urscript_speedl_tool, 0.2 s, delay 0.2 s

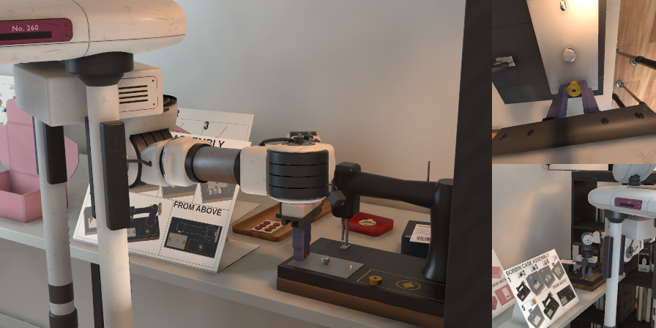R 114 582 1477, 0 100 0, -44 0 -90, 23. Base. Camera 1505, 0 26 97, 100 0 0

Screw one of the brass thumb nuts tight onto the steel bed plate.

speedl(in_tool([0.000, 0.000, 0.000, 0.00, 0.00, 0.00]), a=5)
rq_move(167)
set_base([0.000, 0.000, 0.00])
